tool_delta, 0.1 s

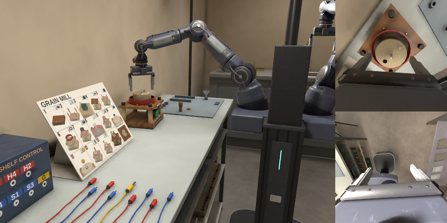R 878 75 1611, 0 100 0, 94 0 -35, 110. L -140 278 1491, 0 100 0, 92 0 38, 110. Base. Camera 474, 0 27 96, 100 0 0

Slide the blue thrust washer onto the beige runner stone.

R500500500 L500500496 B500500500
